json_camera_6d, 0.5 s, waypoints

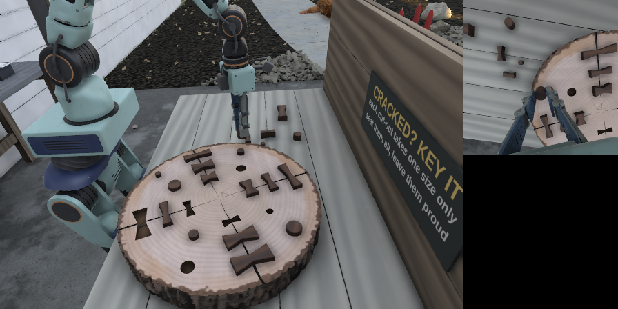R 28 -80 841, 9 80 59, 35 53 -77, 26. Base. Camera 574, -8 -80 -59
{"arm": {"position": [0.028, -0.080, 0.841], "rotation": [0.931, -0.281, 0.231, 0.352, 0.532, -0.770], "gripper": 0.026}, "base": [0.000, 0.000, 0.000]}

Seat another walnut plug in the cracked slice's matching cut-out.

{"arm": {"position": [0.013, -0.009, 0.777], "rotation": [0.932, -0.277, 0.233, 0.351, 0.530, -0.772], "gripper": 0.000}, "base": [0.000, 0.000, 0.000]}
